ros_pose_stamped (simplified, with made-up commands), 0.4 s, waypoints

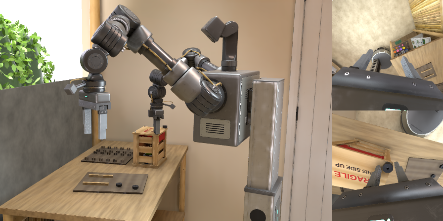R 500 -266 205, 0 0 -100, -64 77 0, 38. L 280 611 383, -1 0 -100, 89 -46 -1, 80. Base. Camera -362 1524 618, 41 -90 -15, -91 -41 2
right_pose: {position: {x: 0.5005, y: -0.2662, z: 0.2054}, orientation: {x: 0.340, y: -0.940, z: 0.001, w: 0.002}}
right_gripper: {position: 0.0381}
left_pose: {position: {x: 0.2795, y: 0.6105, z: 0.3827}, orientation: {x: -0.853, y: -0.522, z: 0.003, w: 0.001}}
left_gripper: {position: 0.0799}
base: {forward: 0.0000, left: 0.0000, turn_left: 0.000}

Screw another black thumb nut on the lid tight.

right_pose: {position: {x: 0.4998, y: -0.2661, z: 0.2053}, orientation: {x: 0.480, y: -0.877, z: 0.001, w: 0.002}}
right_gripper: {position: 0.0001}
left_pose: {position: {x: 0.2797, y: 0.6106, z: 0.3826}, orientation: {x: -0.853, y: -0.522, z: 0.003, w: 0.001}}
base: {forward: -0.0002, left: 0.0000, turn_left: 0.000}
